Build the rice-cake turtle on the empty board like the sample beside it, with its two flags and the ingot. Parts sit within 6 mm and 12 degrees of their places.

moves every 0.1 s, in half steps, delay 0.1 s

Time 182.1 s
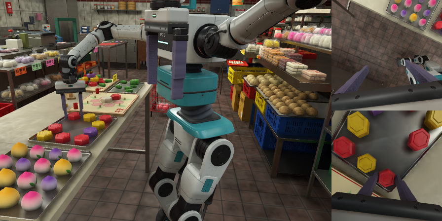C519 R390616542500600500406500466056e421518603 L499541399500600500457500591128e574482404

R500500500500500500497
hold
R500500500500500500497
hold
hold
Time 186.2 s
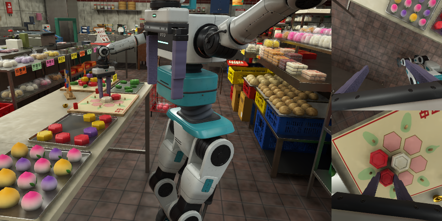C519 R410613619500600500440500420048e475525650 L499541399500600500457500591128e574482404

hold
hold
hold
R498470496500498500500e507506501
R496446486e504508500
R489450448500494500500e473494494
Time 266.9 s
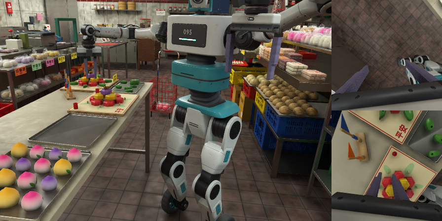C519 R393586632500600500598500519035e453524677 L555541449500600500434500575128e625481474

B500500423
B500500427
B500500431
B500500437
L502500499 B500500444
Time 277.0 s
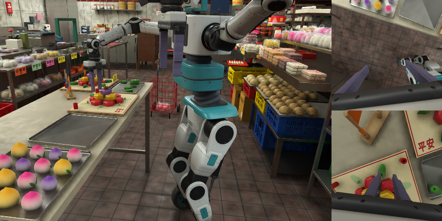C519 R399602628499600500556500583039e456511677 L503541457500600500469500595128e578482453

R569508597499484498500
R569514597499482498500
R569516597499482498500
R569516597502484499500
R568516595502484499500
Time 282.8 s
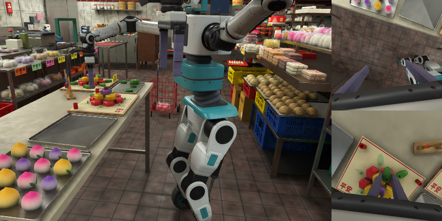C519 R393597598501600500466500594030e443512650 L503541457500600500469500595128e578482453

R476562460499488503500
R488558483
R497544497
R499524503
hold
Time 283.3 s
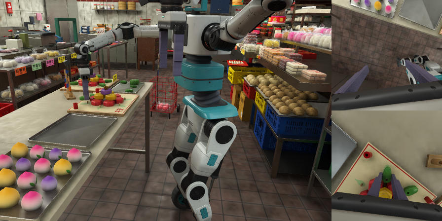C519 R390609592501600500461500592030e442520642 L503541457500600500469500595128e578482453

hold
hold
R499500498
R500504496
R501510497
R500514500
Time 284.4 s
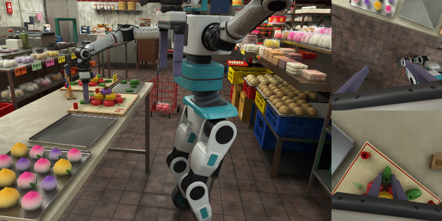C519 R390614592500600500461500592030e442522641 L503541457500600500469500595128e578482453

R500500500500498500508
hold
R500500500500500500500
hold
hold
hold
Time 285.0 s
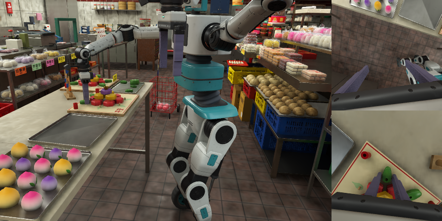C519 R390614592500600500460500592038e442522641 L503541457500600500469500595128e578482453

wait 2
R501472502
R502442506500502500500
R514426527500508500500e507450543
R526428552500510500500
R541448582500514500500
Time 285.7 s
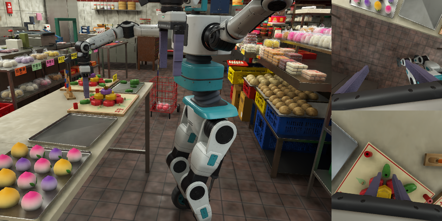C519 R392601596500600500464500593038e444513650 L503541457500600500469500595128e578482453

R553476604499516498500
R556500611499518498500
R557512613501518497500
R558516612501520497500
R558516610501520497500
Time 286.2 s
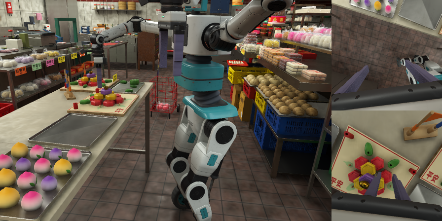C519 R406598624500600499479500598038e458511680 L503541457500600500469500595128e578482453

R556518611502522499500
R556518611502522499500
R558516610499520498500
R556516611499520498500
R557516613502520499500
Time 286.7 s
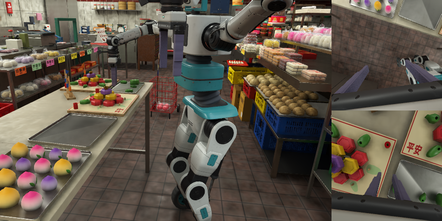C519 R422602654500600499499501600038e482517701 L503541457500600500469500595128e578482453

R556516611502520499500
R555516609502518499500
R553516605502516499500e592528522
R550514596502514499500e577530513
R541512582500510500500
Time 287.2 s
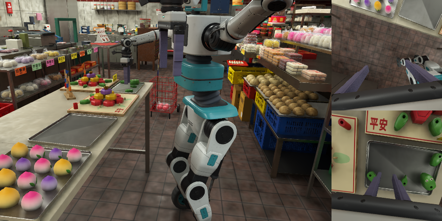C519 R437607684500600500516500599038e508525709 L503541457500600500469500595128e578482453

R533510567500508500500
R524508551502506499500
R514504527
hold
R501500502
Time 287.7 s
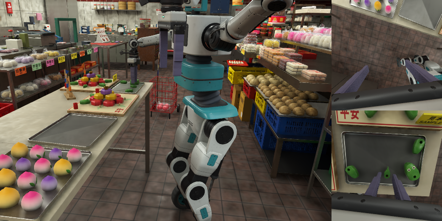C519 R443609698500600500521500598038e516526710 L503541457500600500469500595128e578482453

hold
R500502500500500500493
R500518500
R500534500500498500500
R500538500
R499530498500498500500e493506499
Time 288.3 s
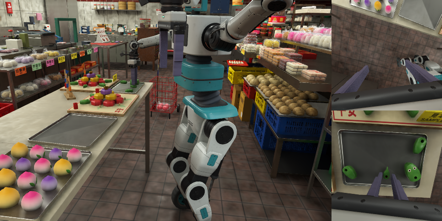C519 R443613698500600500520500598031e515526710 L503541457500600500469500595128e578482453

R500518500e493506499
hold
hold
R499498498
R499498498500500500497
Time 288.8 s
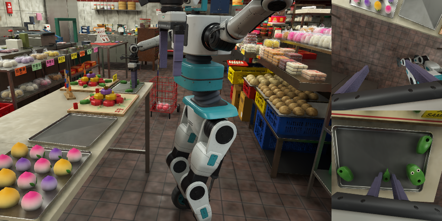C519 R444617698500600500520500598031e514526709 L503541457500600500469500595128e578482453

hold
R500500500
hold
R500500500500500500497
hold
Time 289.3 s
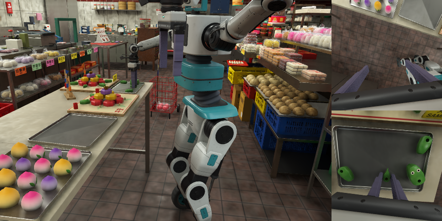C519 R443617698500600500520500598025e514526709 L503541457500600500469500595128e578482453

R500500500
hold
hold
hold
R500500500500500500497
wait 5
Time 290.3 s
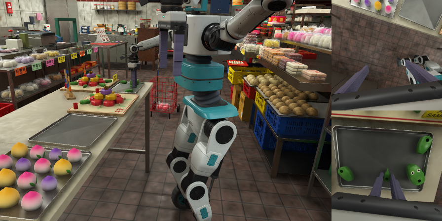C519 R443617698500600500520500598022e514526709 L503541457500600500469500595128e578482453

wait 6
R500472500500498500500
R498442494500496500500
R494422475500488500500
R487416449500476500500e487500499
R479428420500468500500e464496498
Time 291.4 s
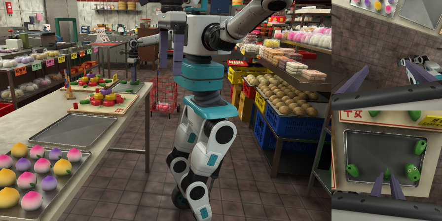C519 R442604694500600500513500599022e515526710 L503541457500600500469500595128e578482453

R473448396499464498500e439484495
R470468383499460498500e422478490
R467480377500458500500
R470486378500456500500
R470488378497454499500
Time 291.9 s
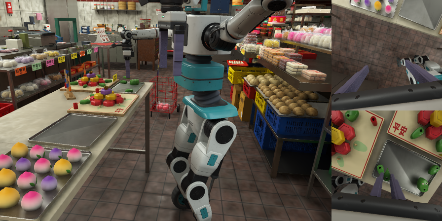C519 R435592664500600501477499597022e494520706 L503541457500600500469500595128e578482453

R467488377497454499500
R467488377498452501500
R467486377498452501500
R470486378498452501500e410470425
R467486377498452501500e414470415
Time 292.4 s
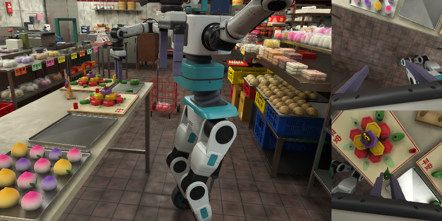C519 R426589631500600500436500577022e466511689 L503541457500600500469500595128e578482453

R467486377498452501500e422476407
R467488377498454501500e430482402
R468492379498454501500e438488396
R468504379498456501500
R470522383499460503500
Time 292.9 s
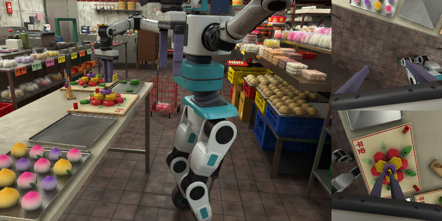C519 R418586597501600500409501542022e447507661 L503541457500600500469500595128e578482453

R476548402499466503500
R479570424498470501500
R486578456498476501500
R492572482499484503500
R496558495499490503500
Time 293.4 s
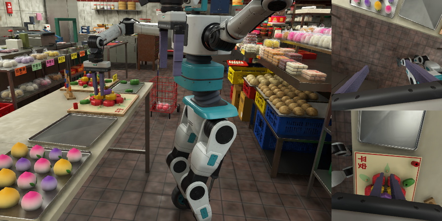C519 R412602576501600500401501515022e442516642 L503541457500600500469500595128e578482453

R499542498
R499522503
R499506503
hold
hold
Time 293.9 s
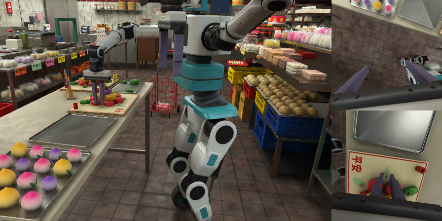C519 R412609576500600500401500512022e442519641 L503541457500600500469500595128e578482453

R500472500500500500509
R503446503500502500500
R524434520500508500500
R550442540500518500500e513456557
R571466561500528500500
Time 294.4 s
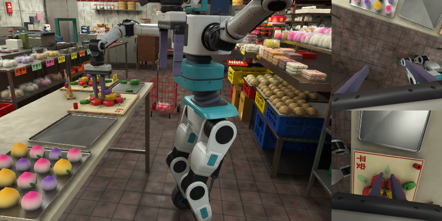C519 R416598579499600500401499516031e443511649 L503541457500600500469500595128e578482453

R587492578501536497500
R582508596501542497500
R561512607501546497500
R525512615499546498500
R494512618501542497500
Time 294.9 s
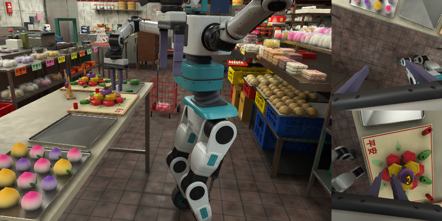C519 R434597603499600499414500550031e455511676 L503541457500600500469500595128e578482453

R477512610501536497500
R470510593502528499500e549504553
R473508574502520499500
R480504554502514499500
R489502531
